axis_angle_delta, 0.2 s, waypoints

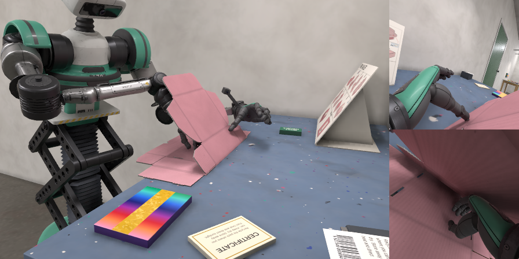R 529 77 795, 3 2 -100, 97 26 4, 25, tips 17 36 121, 21 79 124, 4 72 124, -12 80 122, -27 82 109. L 631 229 863, 30 -90 -33, -85 -9 -52, 96, tips 18 14 122, 21 -106 124, 4 -106 126, -12 -107 122, -28 -104 102. Base. Camera 1134 -611 1089, -63 73 -25, 75 66 1

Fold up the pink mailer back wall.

right position: -0.1 -0.4 -1.5; rotation: -0.64 0.77 -0.05 1.9; gripper: 4.8; thumb: -0.2 -2.2 0.4; index: 0.0 0.0 0.1; middle: 0.0 0.9 0.2; ring: 0.0 0.0 0.0
left position: 2.3 0.6 -0.5; rotation: -0.24 0.97 0.00 9.4; thumb: -0.7 0.8 -0.4; index: 0.0 0.0 0.0; middle: 0.0 0.0 0.0
